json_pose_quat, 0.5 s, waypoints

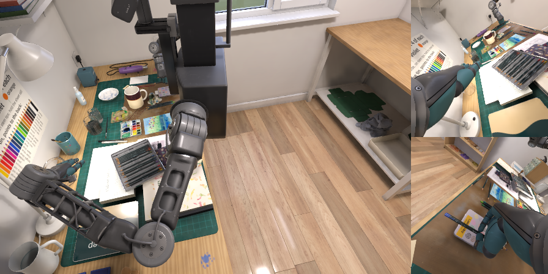R 270 -539 808, 4 -13 -99, -24 96 -14, 0, tips 17 35 107, 19 54 108, 7 43 63, -10 42 56. L 450 331 991, -1 0 -100, -35 94 0, 30, tips 56 -104 74, 27 -143 97, 4 -154 102, -18 -145 98. Base. Camera -42 733 1678, 4 -67 -75, -100 -1 -5
{"right": {"position": [0.270, -0.539, 0.808], "rotation": [0.010, -0.121, 0.990, -0.069], "gripper": 0.000, "thumb": [0.017, 0.035, 0.107], "index": [0.019, 0.054, 0.108], "middle": [0.007, 0.043, 0.063], "ring": [-0.010, 0.042, 0.056]}, "left": {"position": [0.450, 0.331, 0.991], "rotation": [0.004, 0.177, -0.984, -0.001], "gripper": 0.030, "thumb": [0.056, -0.104, 0.074], "index": [0.027, -0.143, 0.097], "middle": [0.004, -0.154, 0.102], "ring": [-0.018, -0.145, 0.098]}, "base": [0.000, 0.000, 0.000]}

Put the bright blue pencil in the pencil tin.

{"right": {"position": [0.262, -0.412, 0.817], "rotation": [0.011, -0.148, 0.987, -0.054], "thumb": [0.018, 0.042, 0.104], "index": [0.020, 0.048, 0.104], "middle": [0.007, 0.045, 0.063], "ring": [-0.011, 0.043, 0.056]}, "left": {"middle": [0.004, -0.154, 0.101], "ring": [-0.018, -0.145, 0.097]}}
